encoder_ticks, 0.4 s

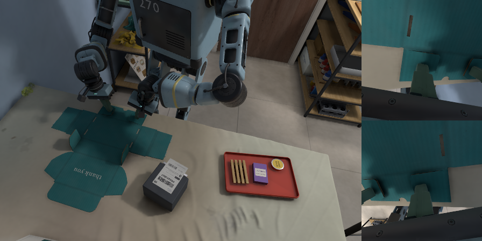R joints 22 15 -31 100 36 -95 21, 353 -102 22, -7 30 -95, 24 -92 -30, 0. L joints 67 28 -102 106 48 -56 102, 319 29 21, 7 -30 -95, 22 -92 31, 0. Torso joints 506. Base. Camera 866 504 863, -58 -28 -77, -50 86 7
2298,2221,1693,3188,2456,966,2291,0,2806,2363,883,3255,2594,1411,3214,0,506,0,0,2048

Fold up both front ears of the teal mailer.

2323,2252,1720,3220,2484,915,2290,0,2852,2409,881,3319,2633,1384,3213,0,505,0,0,2048
